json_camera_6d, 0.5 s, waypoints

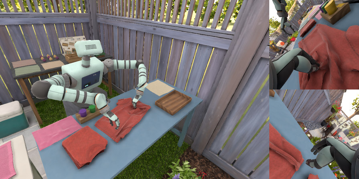R -129 234 854, 3 87 49, 82 26 -51, 26, tips 13 20 104, 18 58 105, 3 59 105. L 2 150 1157, -5 85 53, 48 -44 76, 0, tips 11 -36 104, 18 -40 105, 4 -36 104. Base. Camera 775, 4 -85 -53
{"right": {"position": [-0.129, 0.234, 0.854], "rotation": [0.569, -0.417, 0.709, 0.822, 0.259, -0.508], "gripper": 0.026, "thumb": [0.013, 0.020, 0.104], "index": [0.018, 0.058, 0.105], "middle": [0.003, 0.059, 0.105]}, "left": {"position": [0.002, 0.150, 1.157], "rotation": [-0.876, -0.288, 0.388, 0.481, -0.444, 0.756], "gripper": 0.000, "thumb": [0.011, -0.036, 0.104], "index": [0.018, -0.040, 0.105], "middle": [0.004, -0.036, 0.104]}, "base": [0.000, 0.000, 0.000]}

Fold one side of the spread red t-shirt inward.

{"right": {"position": [-0.129, 0.234, 0.854], "rotation": [0.569, -0.417, 0.709, 0.822, 0.259, -0.508], "gripper": 0.026, "thumb": [0.013, 0.019, 0.104], "index": [0.018, 0.059, 0.105], "middle": [0.003, 0.059, 0.105]}, "left": {"position": [0.000, 0.134, 1.153], "rotation": [-0.918, -0.250, 0.308, 0.394, -0.475, 0.787], "gripper": 0.000, "thumb": [0.015, -0.057, 0.095], "index": [0.016, -0.027, 0.099], "middle": [0.004, -0.031, 0.101]}, "base": [0.000, 0.000, 0.000]}
